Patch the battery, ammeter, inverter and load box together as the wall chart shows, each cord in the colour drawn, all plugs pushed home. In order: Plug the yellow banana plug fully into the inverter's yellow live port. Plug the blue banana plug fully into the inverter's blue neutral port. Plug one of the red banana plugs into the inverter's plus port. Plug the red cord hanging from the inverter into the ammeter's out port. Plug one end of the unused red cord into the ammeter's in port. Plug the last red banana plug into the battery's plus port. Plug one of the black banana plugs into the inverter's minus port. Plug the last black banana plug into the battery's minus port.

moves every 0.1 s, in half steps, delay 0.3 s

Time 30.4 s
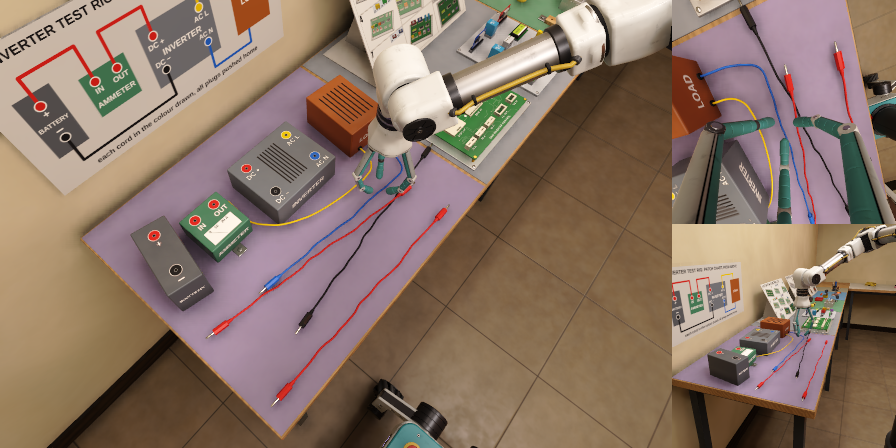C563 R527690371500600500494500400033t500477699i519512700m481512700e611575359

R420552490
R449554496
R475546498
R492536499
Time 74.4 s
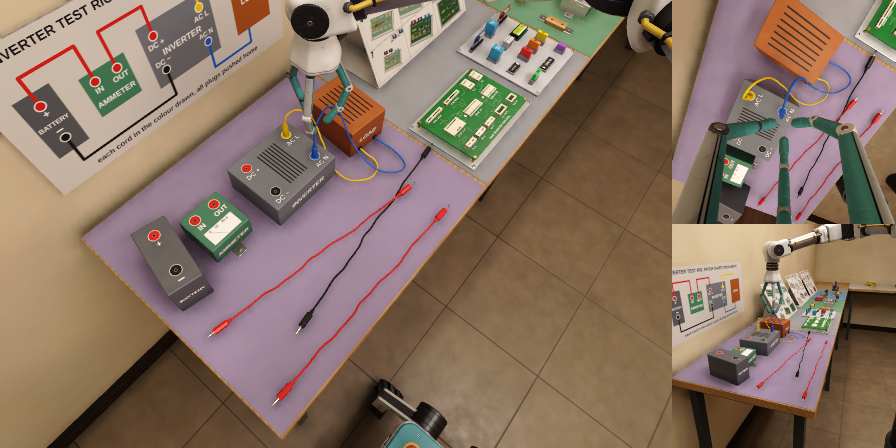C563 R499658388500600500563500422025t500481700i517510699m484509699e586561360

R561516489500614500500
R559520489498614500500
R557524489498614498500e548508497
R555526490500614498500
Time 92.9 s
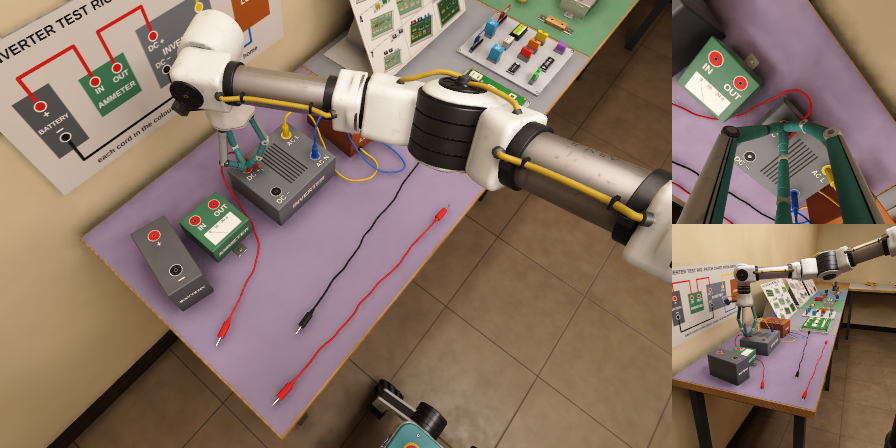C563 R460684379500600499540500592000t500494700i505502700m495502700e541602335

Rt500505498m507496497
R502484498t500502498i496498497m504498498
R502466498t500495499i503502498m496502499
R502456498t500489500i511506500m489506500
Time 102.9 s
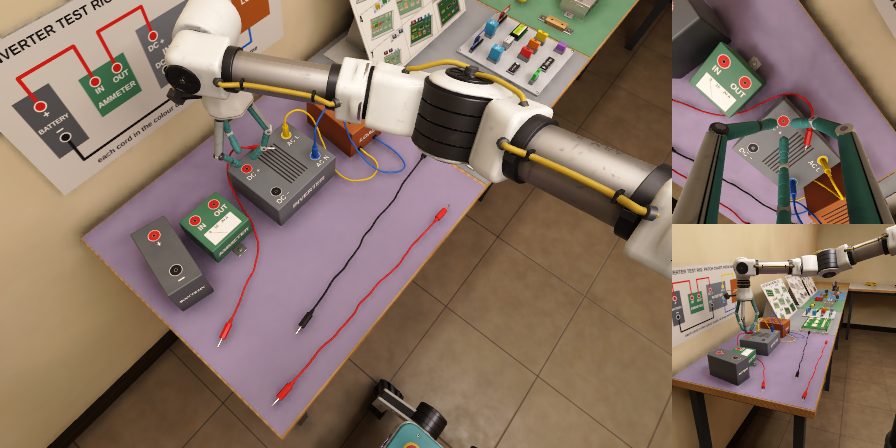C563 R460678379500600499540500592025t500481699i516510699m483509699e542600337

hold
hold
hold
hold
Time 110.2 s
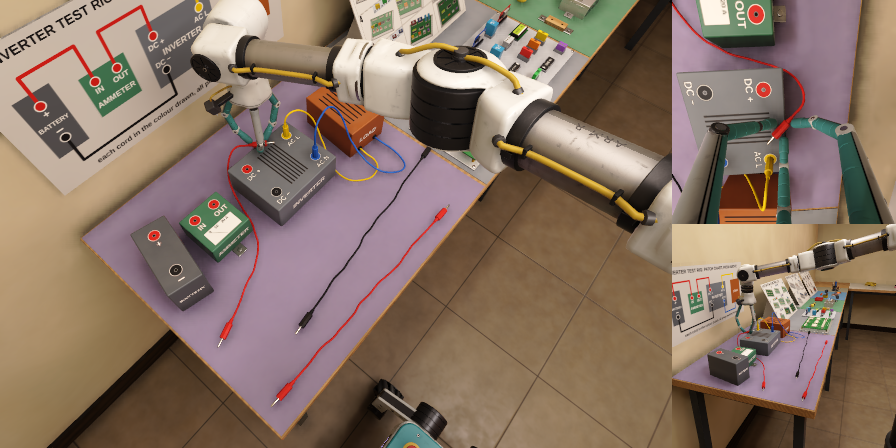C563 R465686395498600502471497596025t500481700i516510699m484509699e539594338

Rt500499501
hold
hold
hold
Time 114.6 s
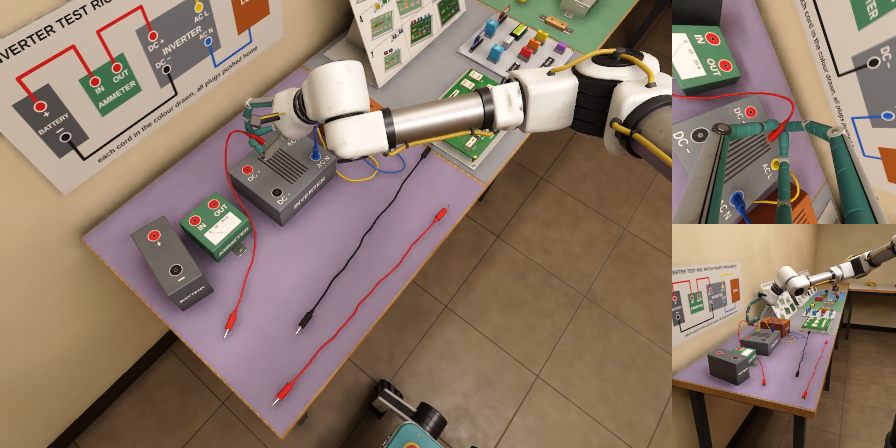C563 R466670387438569538519466592008t500484699i506504699m494504698e601609351

R494522462512510563500i492488495m504491497
R492534473510508553500
R490546485508506541500
R493554497504504526500e449626326
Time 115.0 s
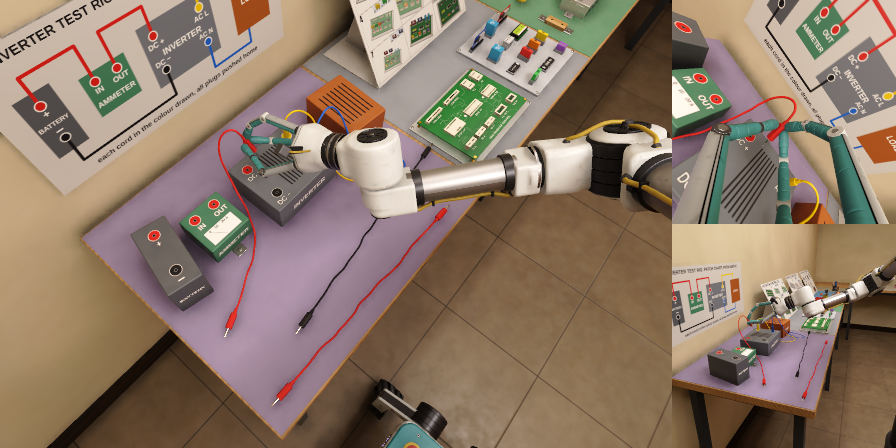C563 R465667381421540546537471588008t500484699i506504699m493503698e610625340

R498546500502504512500e452584370
R500528500t500515495m503491498e468546420
Re482522462
hold
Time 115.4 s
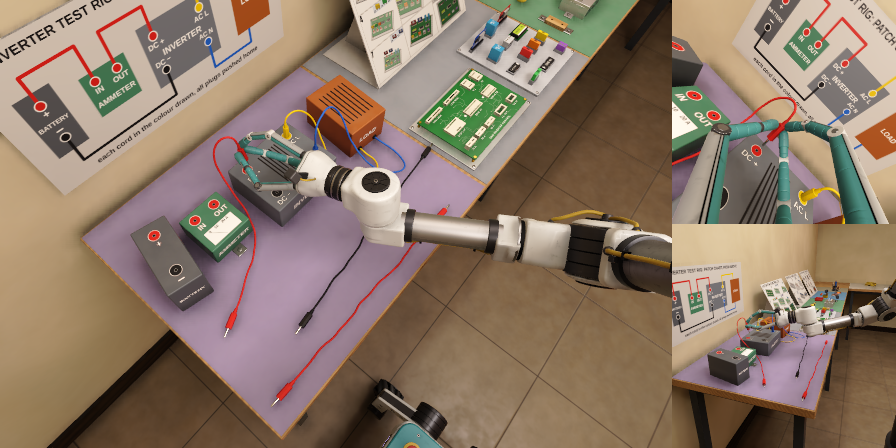C563 R462672379415520549545478587008t500484699i506504699m493503698e608649315

hold
hold
hold
hold
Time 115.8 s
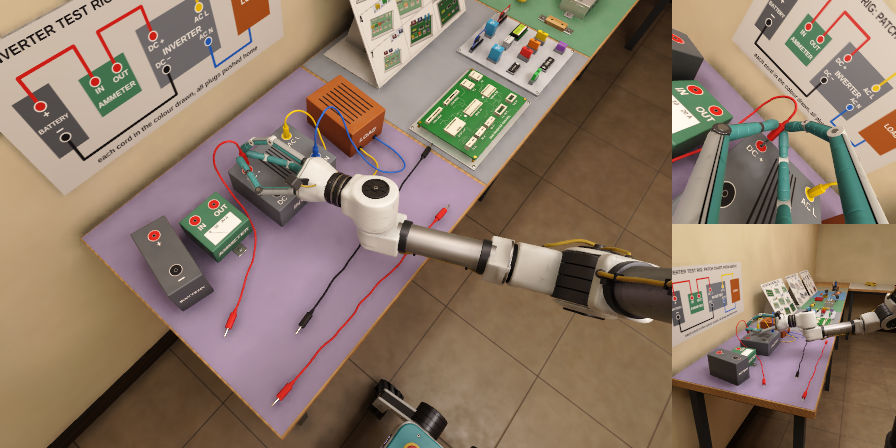C563 R462675379416519550546478586008t500484699i506504699m493503698e604655305

R500496498
hold
R498496498
hold
R500496498
Rt501516494
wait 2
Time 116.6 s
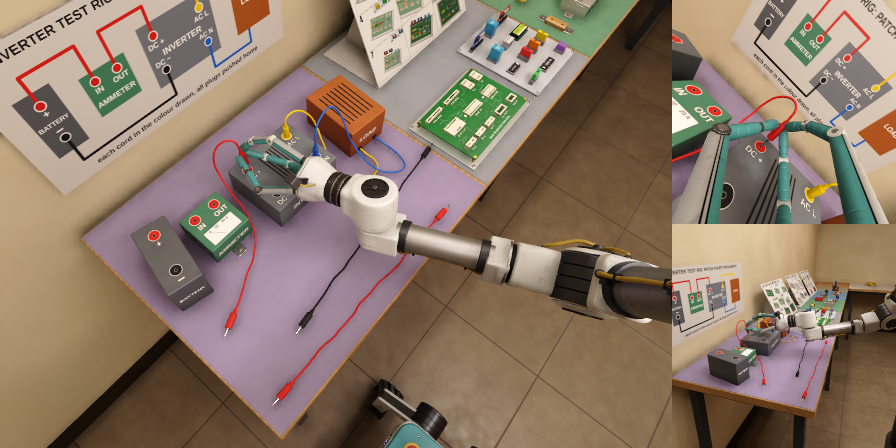C563 R462675379416519550546478586008t500484699i506504699m493503698e604655305

R494494499505498505500
R496504501507498509500
R498514498507500509500
R500520498
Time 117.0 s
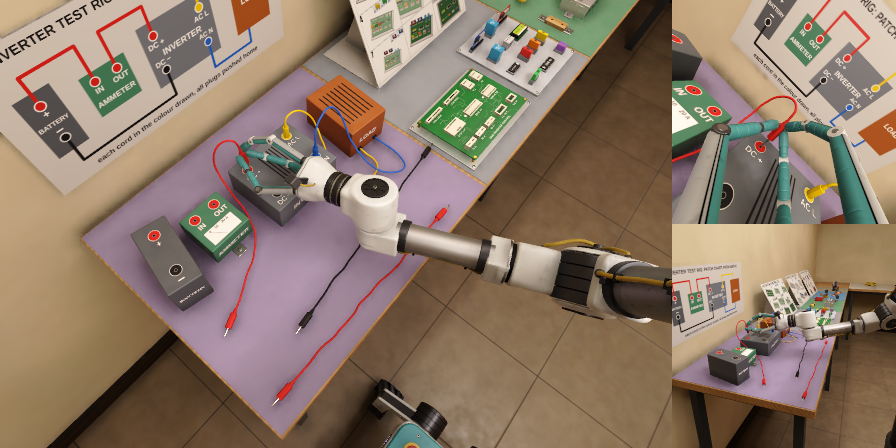C563 R462675379416519550546478586008t500485699i506504699m493504698e603656303

R500518498505500503500
R500514502502500502500
R504510497500500498500
R509508495497502494500
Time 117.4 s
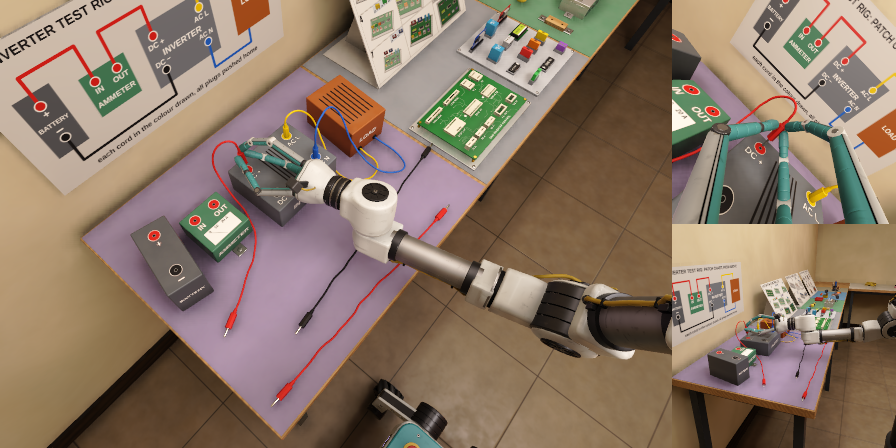C563 R461676380415514550546477585008t500485699i506504699m493504698e594662288

R511504492497500494500
R509502495497500496500
hold
hold
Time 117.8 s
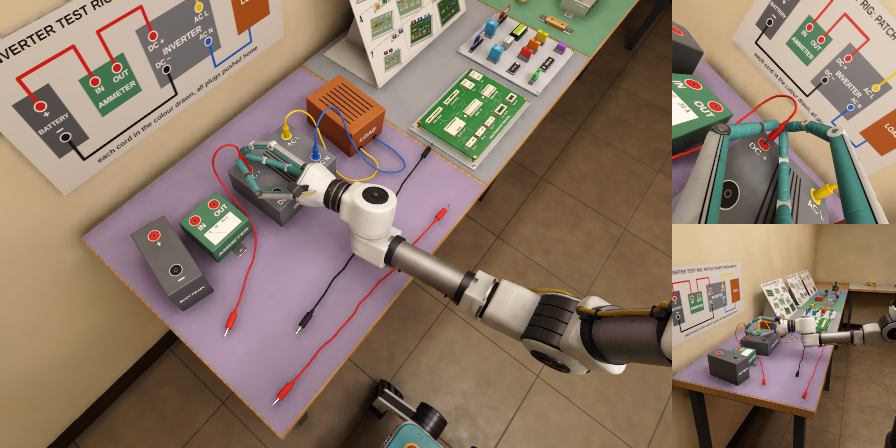C563 R462678380415515550546477585008t500485699i506504699m493504699e595661289

hold
R497502496497500494500t501519493i490486494m506488495
R497506496495500491500t501520492i488484493m508487494e538476567
R497508496492500487500t501519493
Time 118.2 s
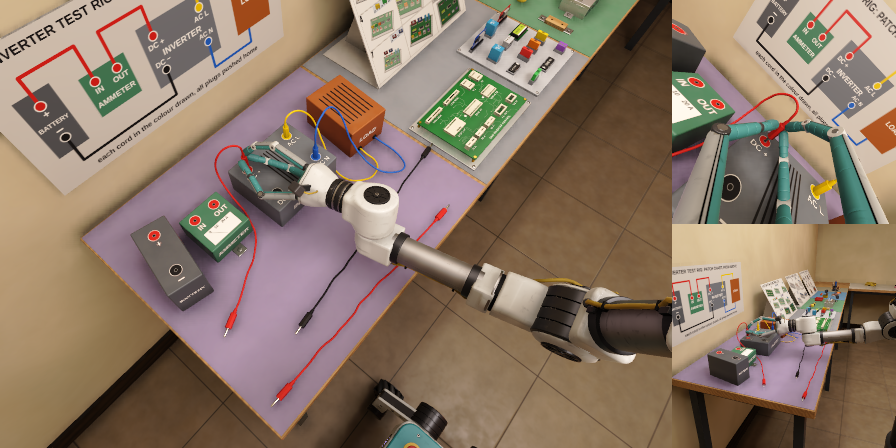C563 R462679379415516550546477586008t500485699i506504699m493504699e597661291

R501516496492500485500
R505520495492500485500
R505524495492500487500
Rt501519493i487483492m506486495
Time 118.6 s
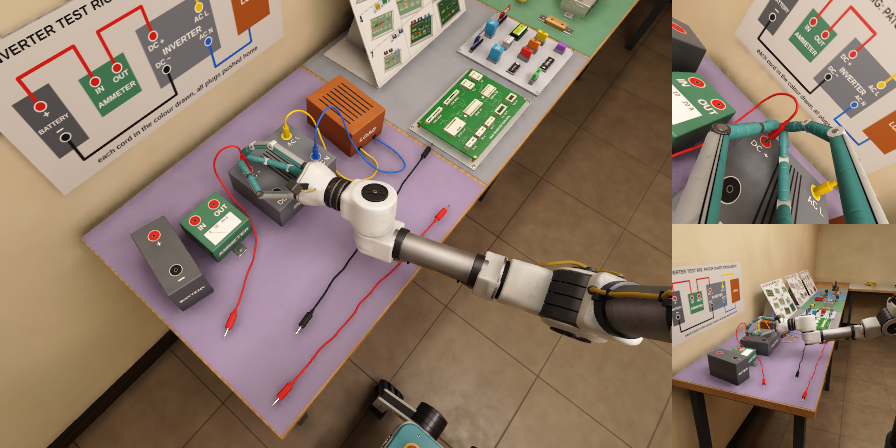C563 R462679379416520550545477586007t500485699i506504699m494504698e602656303

Rt500517494i479488490m516490492
hold
hold
hold
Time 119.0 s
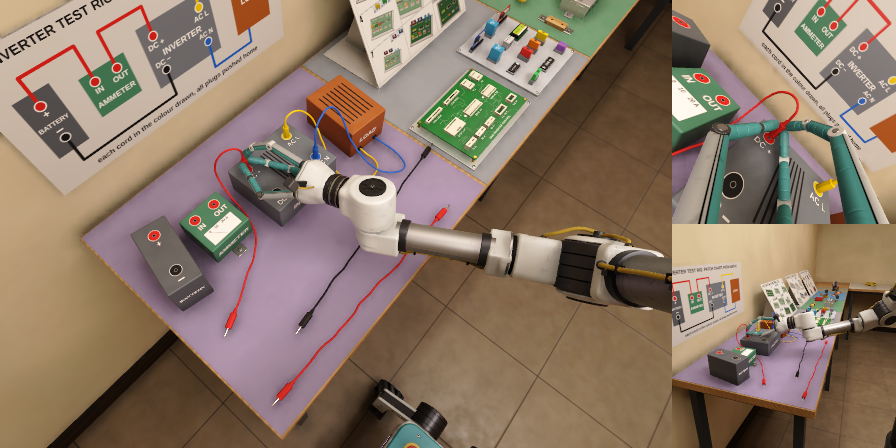C563 R462681379417526549544478587008t500485699i508504699m494504698e605652310

R500502498497500494500t500508498i489493496m507494497e506490515
R498492498495500493500t500499500i500499500m499500500e510474541
R494482499487500480500i501500500e514434595
R492478499479500467500t500499500i501501500m498500500e506396637
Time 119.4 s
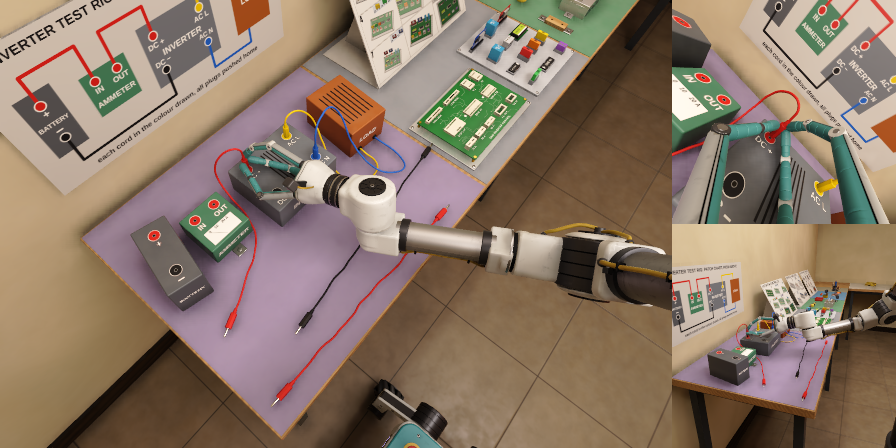C563 R462681379417527549544478587007t500486698i507506699m497505697e605652311

R492478499473500456500t500499500i502501500m498500500e490372649
R498486498468500446500t500498500i503502500m498500500e466366639
R498486500464500439500t500497500i503501500m498501500e439366620
R496482501459500431500t500499500i502501500e411384592
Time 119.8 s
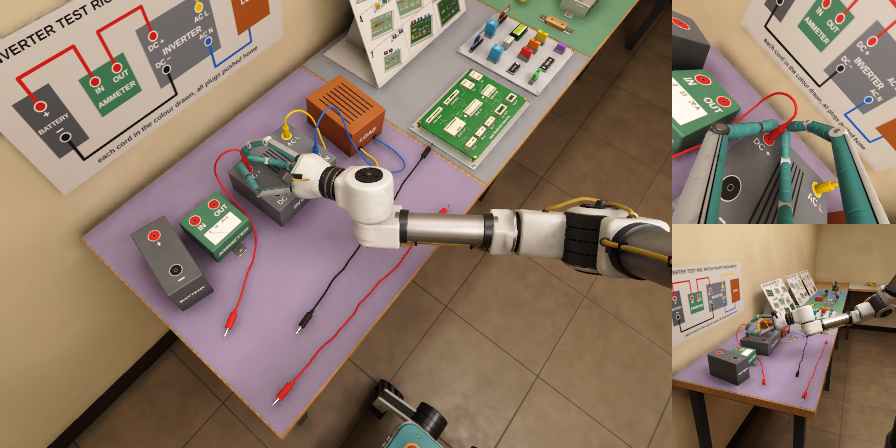C563 R461679379421539546542480589011t500484699i508507699m494507698e605639329

R490478501454498426500i505502500m495502500e376406563
R484478498449498419500m495502501
R481478497447498415500t500501500
R481478495450498425500
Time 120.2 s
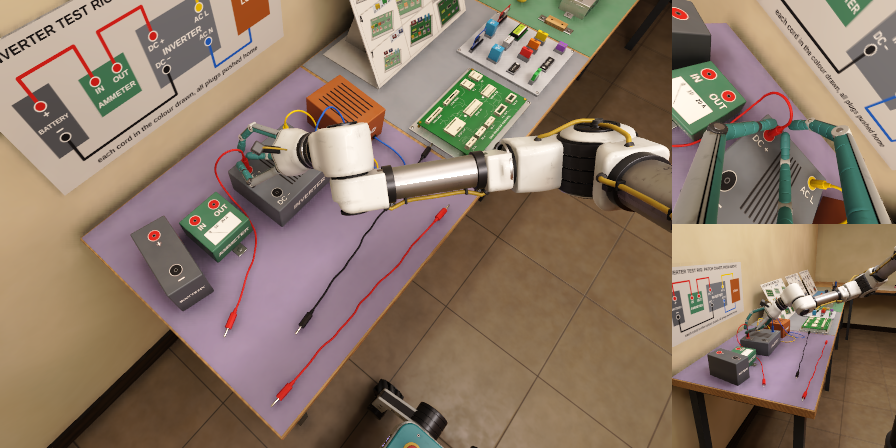C563 R461679381440571537536483592017t500481699i512508699m491507698e592620345

R483480492458498438500
R487484494466498448500m499500500
R493488495476500463500m498500500
Rt500500501i501500500m497500501
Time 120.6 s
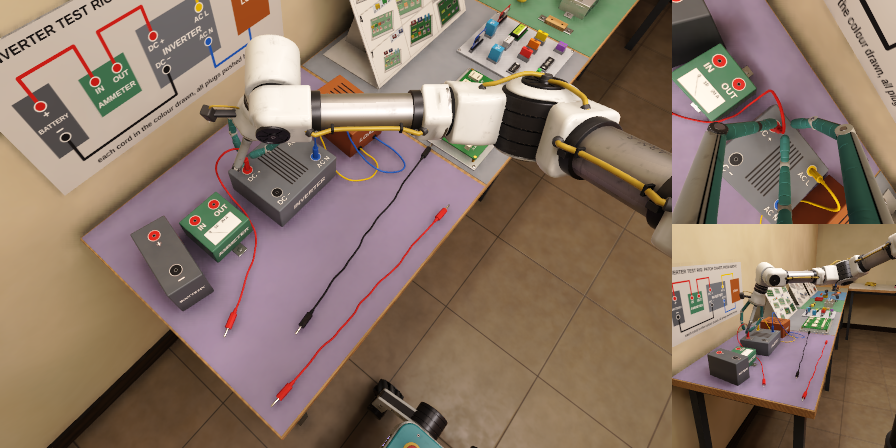C563 R461678380479597513530494595022t500482699i516510699m487509699e561607345

hold
hold
hold
hold
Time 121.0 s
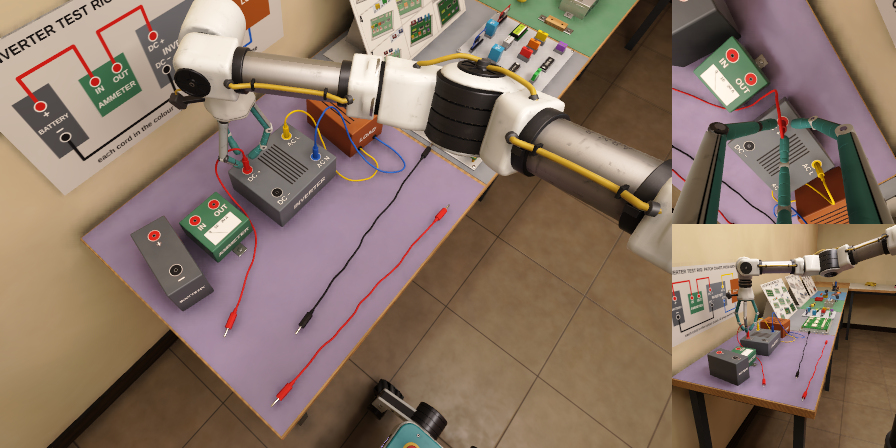C563 R460677379499600500529501596024t500482699i516510699m485509699e545600339

hold
R501498496
R503498495
R503500495
hold
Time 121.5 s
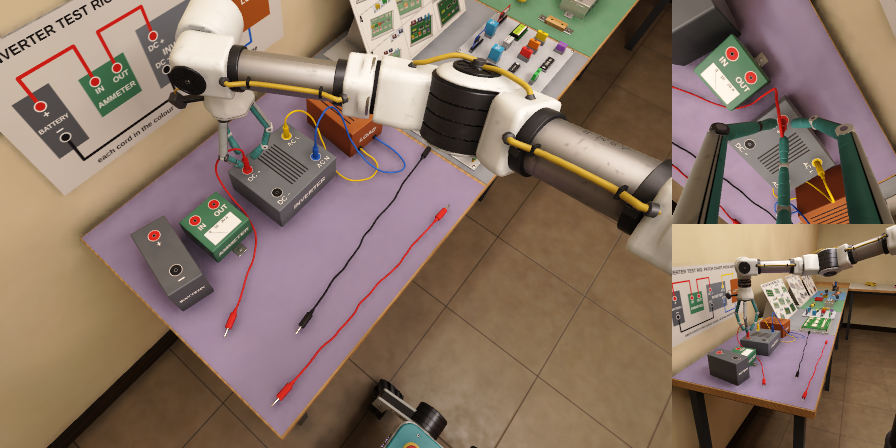C563 R461677379499600500529500596025t500482700i516510699m484509700e545600339

hold
hold
Rt500502500i499499500m502499500
R501496496t500506500i496497500m505497500
hold
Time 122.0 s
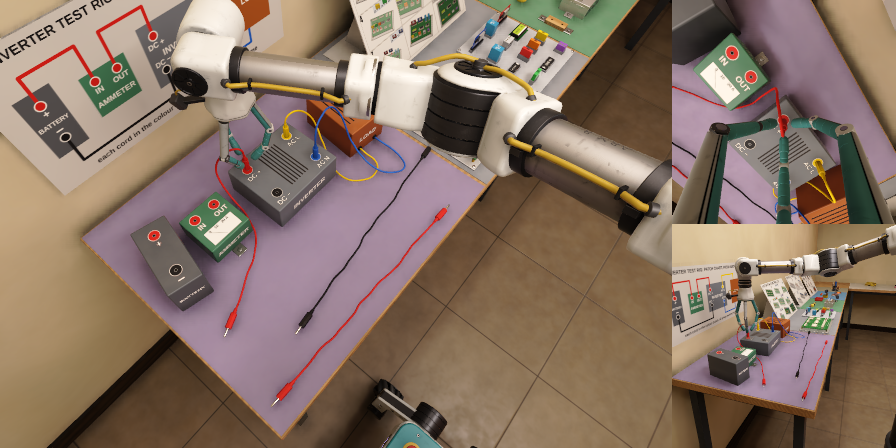C563 R461678379499600500529500596025t500482700i516510699m484509700e545600340

Rt500506500i496497500m505497500
Rt500506500i496498500m505497500
Rt500505500i496498500m505497500
Rt500506500i496498500m505497500
Rt500500499i496498500m501500500
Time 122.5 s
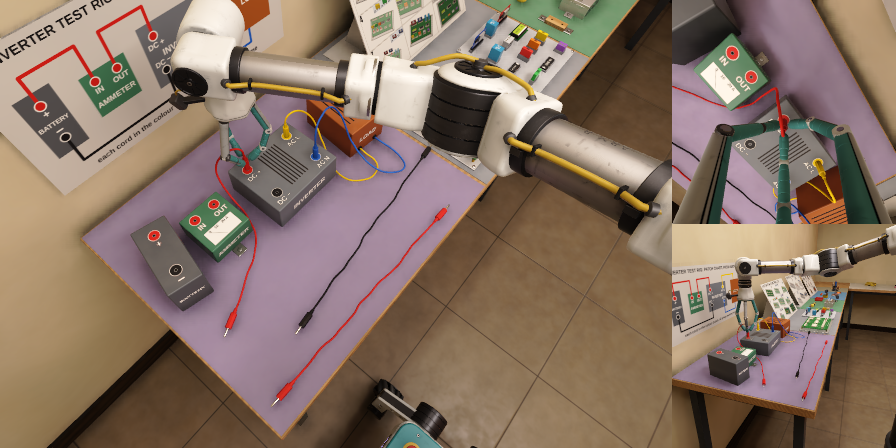C563 R461677379499600500529500596011t500489700i512507699m490506700e545600340

Ri495497500
Rt500509496i491495496m510494495
Rm511493495
R501506496m511494496
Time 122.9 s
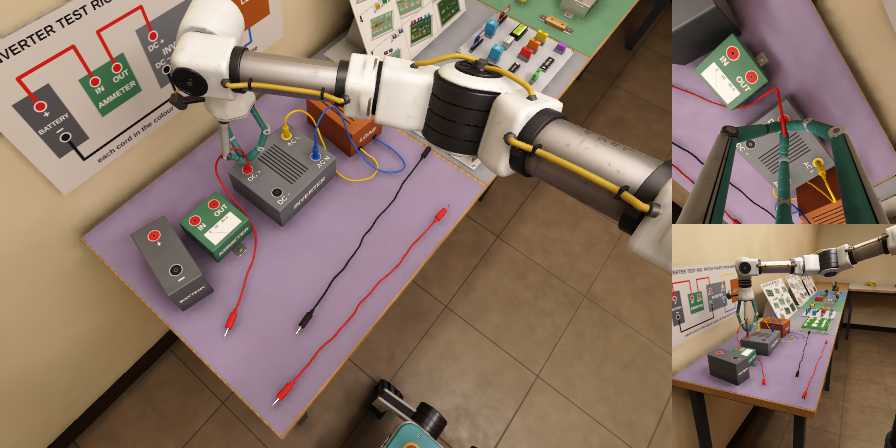C563 R461677379499600500529500596006t500491700i508505700m492505700e545600340

R501514496t500509498i491494496m512493496
R501524496t500510497i489494495m513492495
R501534496t500511496i488493495m514491494
R500542498t500512495i486492494m515491493
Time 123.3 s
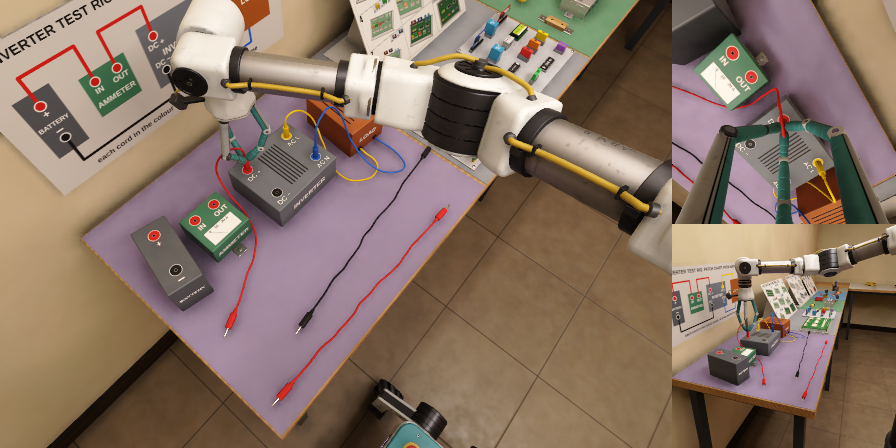C563 R461677379499600500529500596003t500493699i507504699m493504699e545600339

R502544498t500513495i485491494m517490493
R502538498t500515495i484491494m518489493
Rt500516495i483490493m520489492
Rt500517494i482490492m521488491
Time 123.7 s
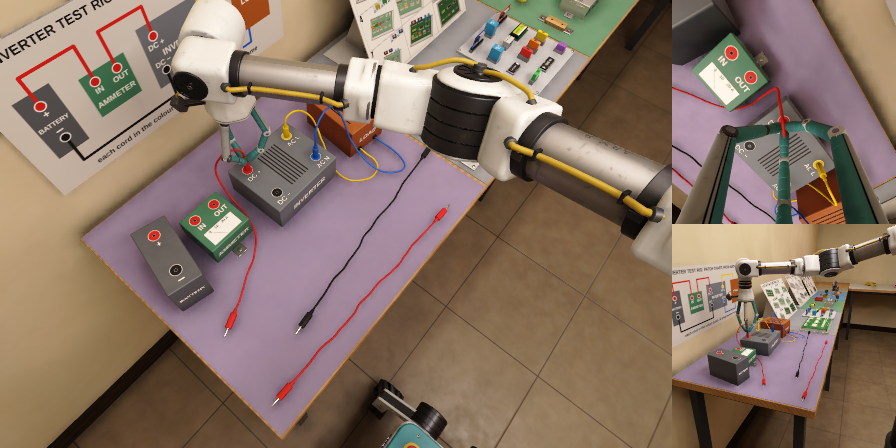C563 R461679378499600500529500596002t500494699i506504698m493504698e544601338

Rt500518493i481489491m523487490
Rt500519493i479488491m524486490
Rt500520492i478487490m525486489
R502530498t500518493i479488491m524486490
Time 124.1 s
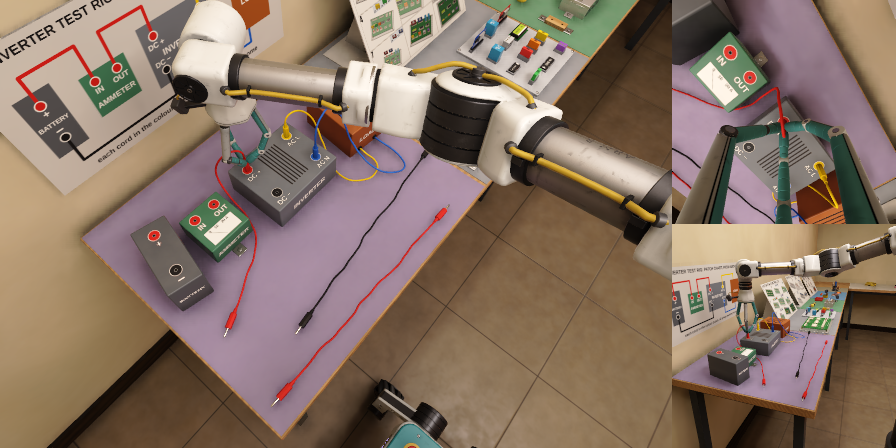C563 R461679378499600501529500596002t500494698i506504698m493504698e543601338

R502510498t500508496i489494495m513493495
R501492496t500494500i503502500m498501500
R501478496t500487501i509506501m490505501
R501456496t500487502i511507502m489507502e510480515
R501424494m491506502e511468521
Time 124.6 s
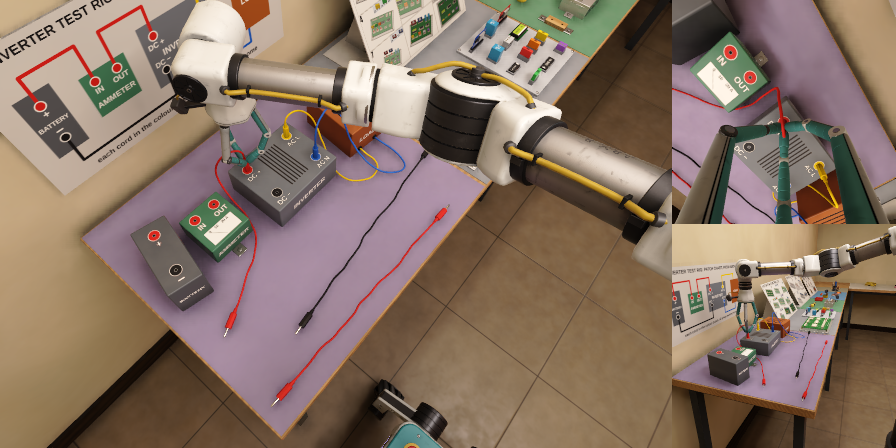C563 R461679378499600500529500596003t500493698i507504698m494504698e544601338

R502404488500490500500t500499501i502501501m498502501e511460523
R499398468500470500500t500501500
R494406446500444500500
R492432420500418500500
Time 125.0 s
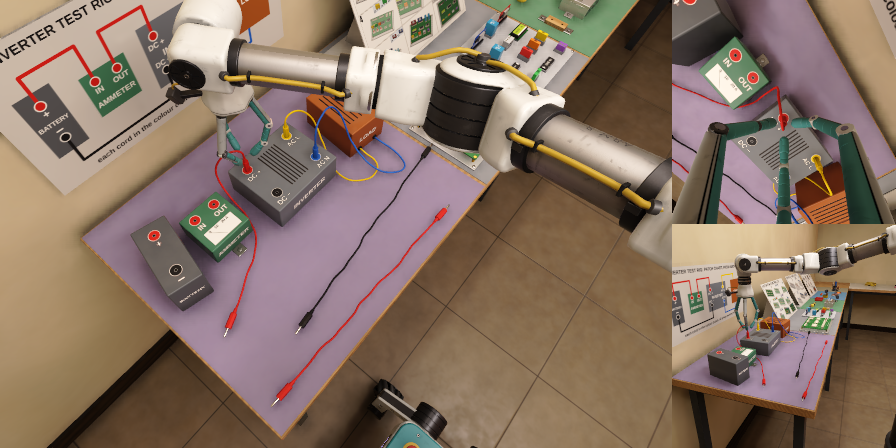C563 R461670378499600500528500596028t500480700i517510700m483510700e546597341

R490460406500400498500
R490484404500392498500e507498503
R488500407500388498500e504498501
R489506413500386500500
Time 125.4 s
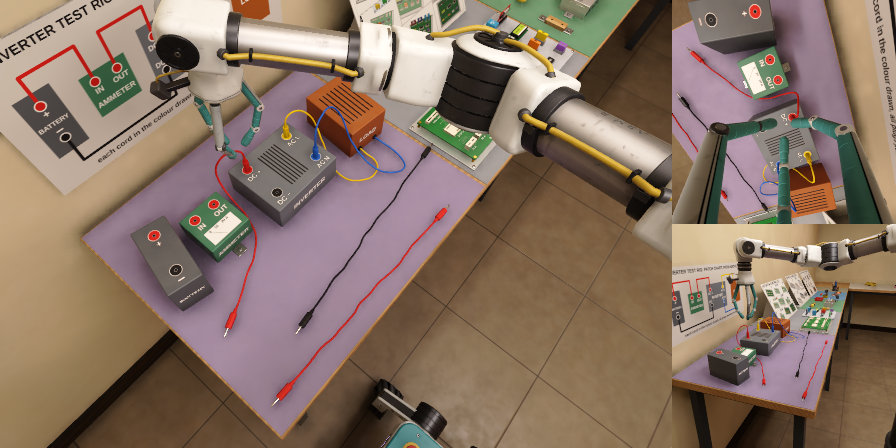C563 R460658368499600500488500599025t500481700i516510700m483510700e549594344

R491512414500386500500
R492516418500386500500
R492520420500386500500
R490522423500386498500
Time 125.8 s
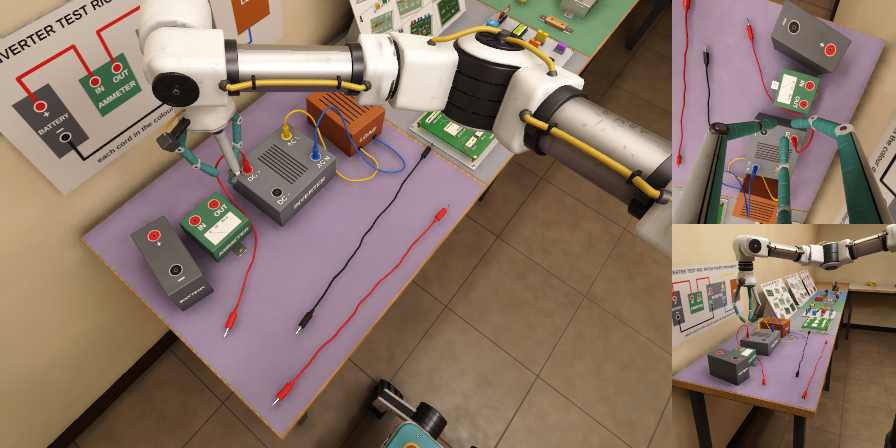C563 R458658353500600500430499571025t500481700i516510700m483510700e550594345

R491522425500386498500e489500494
R491522425500386500500e487498494
R491524425500386500500e489498494
R493528424500386500500
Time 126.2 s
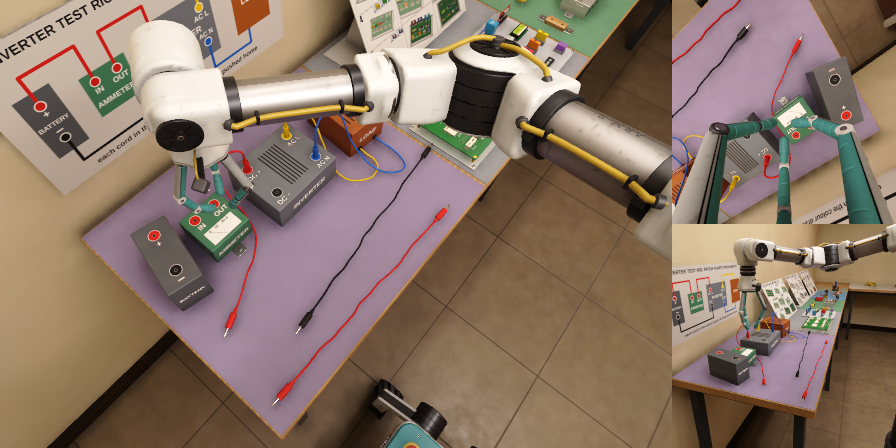C563 R457662340500600500401500513025t500481700i516510700m483510700e549595344

R491530425500386500500
R490532423500386500500
R490536421500386500500
R490540419500386500500
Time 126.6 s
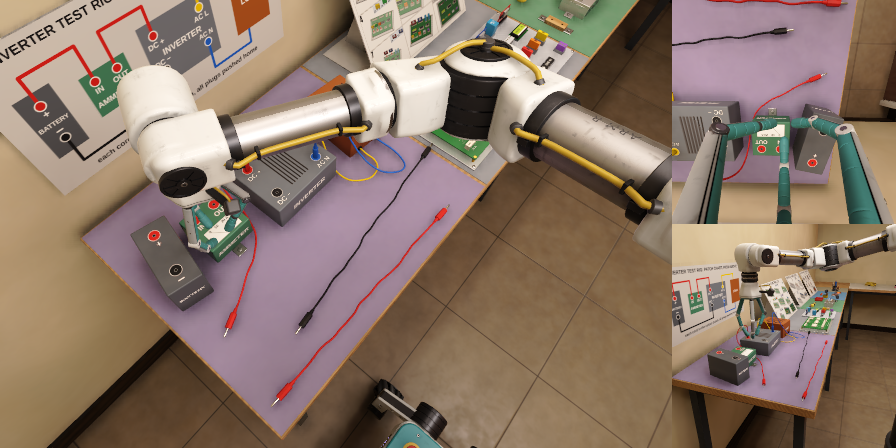C563 R456667328500600500414500450025t500481700i516510700m483510700e547595342

R489546415500386500500
R488556407500388500500e468514473
R491564410500404500500e470516472
R491564427500436500500
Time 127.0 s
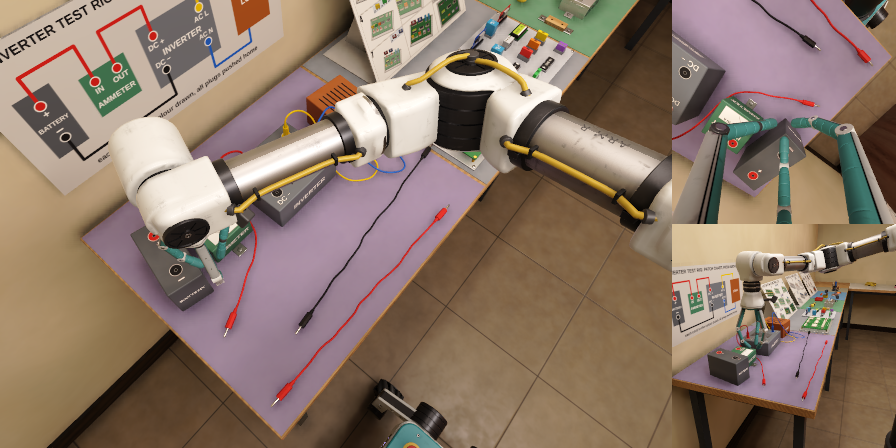C563 R454674315499600500463500407025t500481700i516510700m483510700e543597339

R494554448
R498536470
R499520482
hold
